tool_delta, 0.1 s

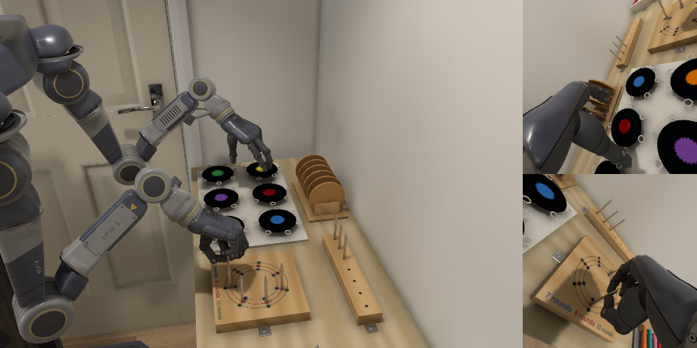R -82 620 691, 13 97 -21, 98 -9 17, 0, tips 18 36 106, 19 53 107, 7 44 67, -10 41 59, -22 40 54. L -48 574 1044, 19 98 2, -79 14 59, 96, tips 15 12 123, 23 -106 124, 6 -106 125, -10 -40 66, -21 -39 60. Base. Camera 704, -1 50 86, 100 3 0

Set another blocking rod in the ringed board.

R492500502500515501500t500503499i501497498m500500500r500500500l500500500 L500500500t500500500i500500500r500500500l500500500 B500500500
